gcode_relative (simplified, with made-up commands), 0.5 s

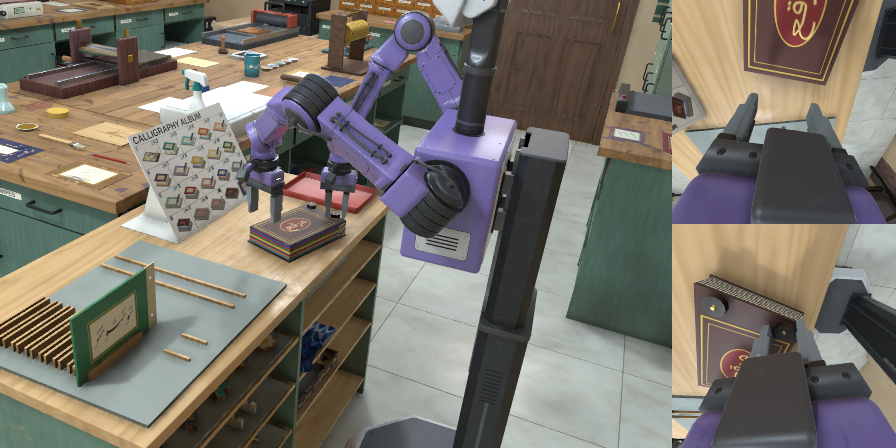R 396 -209 867, 0 0 -100, -97 -24 0, 35. L 519 -2 923, -2 -5 -100, -94 34 0, 71. Base. Camera -96 1331 1614, 27 -86 -44, -94 -34 8

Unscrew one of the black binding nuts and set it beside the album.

T1 G91 G1 X-0.3 Y0.0 Z0.3 A0.1 B0.5 C-63.3 S35.1
